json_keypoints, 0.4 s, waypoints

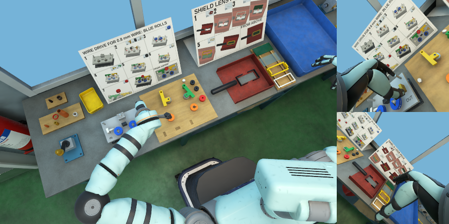R 320 -392 347, 0 0 -100, 100 0 0, 81, tips 13 -10 103, 18 89 104, 3 89 105. L 523 226 148, 0 1 -100, -100 -9 0, 26, tips 13 -12 105, 12 -65 106, 5 -36 62. Base. Camera 243 240 966, 28 -13 -95, -42 -91 0
{"right": {"points": [319.9, -391.8, 467.1, 269.7, -392.1, 347.1, 370.3, -391.9, 347.2], "thumb": [12.6, -10.3, 103.3], "index": [17.8, 89.0, 104.3], "middle": [3.4, 89.5, 105.3]}, "left": {"points": [522.6, 225.8, 268.0, 499.7, 224.4, 148.0, 545.5, 228.6, 148.1], "thumb": [12.6, -12.2, 104.6], "index": [12.4, -65.3, 105.7], "middle": [5.5, -36.1, 61.9]}, "base": [0.0, 0.0, 0.000]}

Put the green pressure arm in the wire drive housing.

{"right": {"points": [320.4, -393.2, 466.6, 270.2, -393.3, 346.6, 370.8, -393.1, 346.6]}, "left": {"points": [548.7, 66.5, 267.4, 527.7, 64.4, 147.5, 569.6, 68.0, 147.4], "thumb": [12.6, -15.2, 104.6], "index": [12.6, -63.5, 105.6], "middle": [5.5, -36.3, 62.4]}}
